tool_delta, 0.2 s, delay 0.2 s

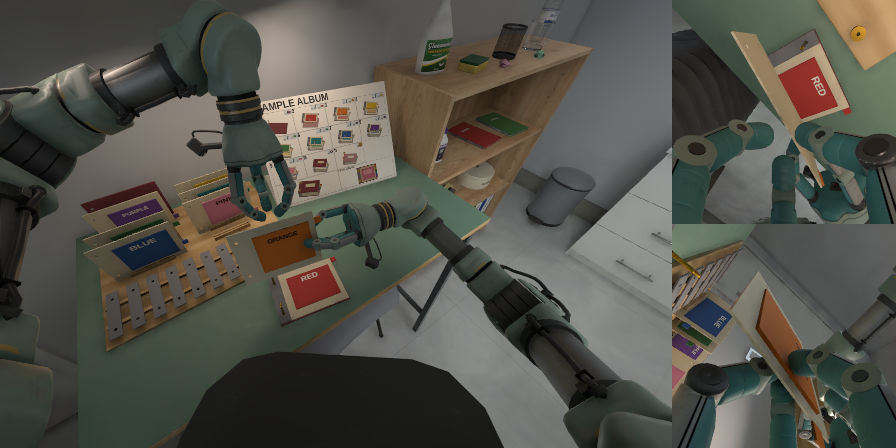R -53 406 341, -92 0 -38, 9 -97 -21, 0, tips 0 -7 145, 10 6 146, -5 2 145. L -119 319 337, 10 97 -24, -38 26 89, 19, tips 0 18 147, 15 -9 146, -15 -9 147. Base. Camera 559, 0 73 68, 100 0 0

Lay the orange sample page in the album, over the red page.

R506489489504499529517t501518489i474481478m524493484 L500500496500500500501t500500500i500500500m500500500 B500500500
